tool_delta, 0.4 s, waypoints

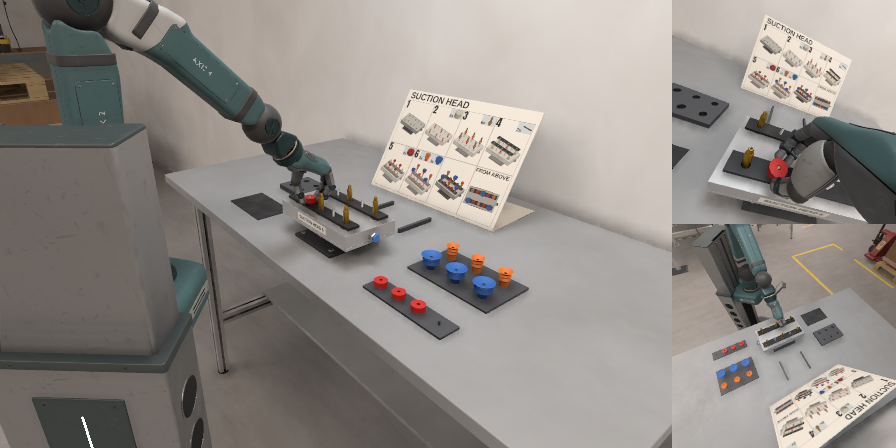R -61 409 1009, -10 96 26, 94 0 35, 21, tips 9 29 124, 23 66 124, 6 65 124. Base. Camera 511, 0 43 90, 100 1 0

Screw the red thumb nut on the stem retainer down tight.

R502500501504456437508t503495500i500502500m500504500 B500500500
